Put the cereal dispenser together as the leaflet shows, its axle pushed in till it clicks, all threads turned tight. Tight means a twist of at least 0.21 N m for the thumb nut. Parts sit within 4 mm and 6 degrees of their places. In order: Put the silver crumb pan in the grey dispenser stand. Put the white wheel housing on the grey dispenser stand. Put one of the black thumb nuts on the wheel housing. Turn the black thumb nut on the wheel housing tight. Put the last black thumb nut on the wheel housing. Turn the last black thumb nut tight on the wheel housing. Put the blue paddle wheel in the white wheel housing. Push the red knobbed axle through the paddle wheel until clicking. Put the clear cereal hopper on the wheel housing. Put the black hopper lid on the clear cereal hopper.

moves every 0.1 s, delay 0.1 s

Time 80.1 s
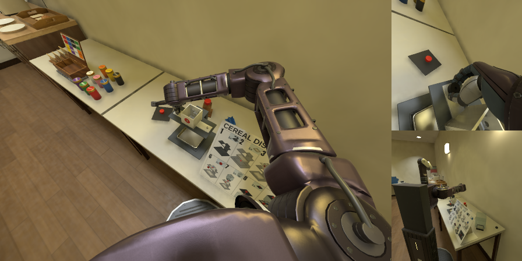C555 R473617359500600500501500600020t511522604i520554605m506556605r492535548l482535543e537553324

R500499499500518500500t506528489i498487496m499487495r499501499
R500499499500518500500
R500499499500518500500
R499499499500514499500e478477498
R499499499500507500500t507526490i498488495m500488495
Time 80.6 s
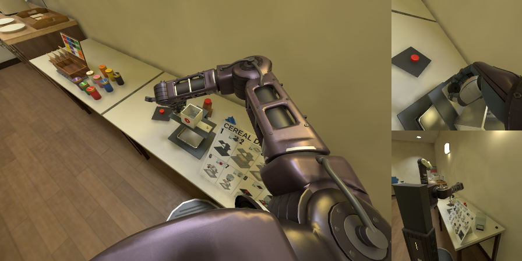C555 R473617359500600500532500595020t511522604i520554605m505555605r491536547l482535543e528548324

R500499499500502500500
Rt509525491i498489496m500488495
Rt508526490
Rt506521493i498491497m499491496
R499499499500501500500t501507498i499497499m500497499
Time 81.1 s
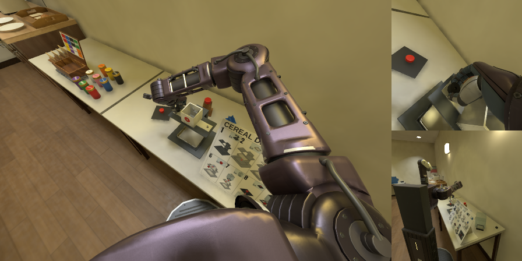C555 R473615359500600500535500594020t512522604i521554605m506555605r491536547l482535543e527545324

Rt499499500i500501500m500501500e497494499
Rt500497500i500503500m500503500
R499499499500498500500t500496500i500505500m500505500
R499500499500491500500t502493500i500510500m500509500r500499504l500499503
R500500499500481500500t501494500i499507500m500506500r500499503
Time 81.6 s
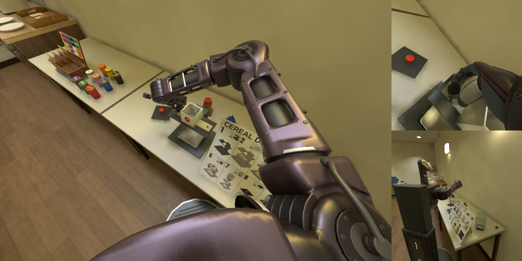C555 R473615359500600500534500594028t511518604i521558605m505560605r491536547l482535543e527543324

R500499499500469500500t501497500r500498506l501498505
R500499498500460500500r500500503l500499503e530495500
R500499498500455500500r500500503l500500503
R500499498500454501500r500500502l500500501e531494497
R500499499500454501500l500500501
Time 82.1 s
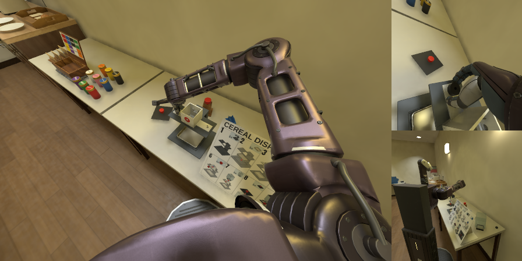C555 R473615359501600500472500596038t512514604i520564605m505564605r491535553l482533548e541541323

R500499499500456500500r500500502l500500501
R499499499500464500500e512499498
R499499500501475501500r500500501l501500501e511507499
R499500499500487501500
R500500499500495500500
